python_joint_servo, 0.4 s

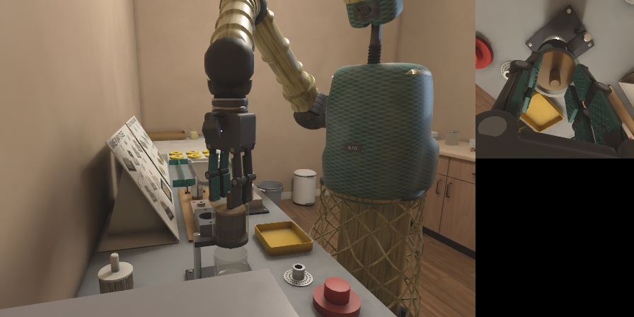R joints 132 5 33 81 -32 -61 37, 837 -1 188, 0 -1 -100, 0 -100 1, 40. Torso joints 604. Base. Camera 1239 356 365, -75 -63 -21, -64 77 0
arm.servo_j([2.301, 0.085, 0.577, 1.420, -0.551, -1.066, 0.645])
arm.gripper.move(0.040)
torso.move(0.604)
base.move(0.000, 0.000, 0.000)

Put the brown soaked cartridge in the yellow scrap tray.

arm.servo_j([2.301, 0.084, 0.575, 1.421, -0.549, -1.064, 0.652])
arm.gripper.move(0.000)
